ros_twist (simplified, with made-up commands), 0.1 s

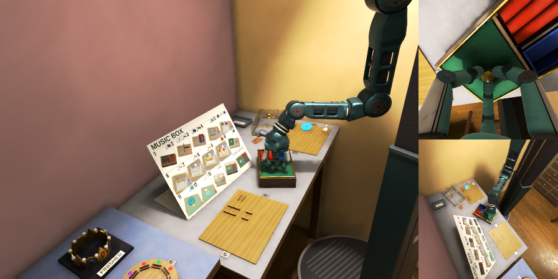R 261 266 55, 0 1 -100, -33 -94 -1, 16, tips 0 -17 151, 14 8 151, -14 8 151. Base. Camera -433 956 734, 76 -44 -48, -54 -83 -10

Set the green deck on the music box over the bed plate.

twist: {linear: {x: 0.002, y: 0.000, z: -0.009}, angular: {x: 0.00, y: 0.00, z: 0.00}}
gripper: {position: 0.016}
thumb: {thumb_x: -0.010, thumb_y: -0.113, thumb_z: 0.050}
index: {index_x: 0.139, index_y: 0.109, index_z: 0.088}
middle: {middle_x: -0.139, middle_y: 0.069, middle_z: 0.064}
cmd_vel: {linear: {x: 0.000, y: 0.000}, angular: {z: 0.00}}
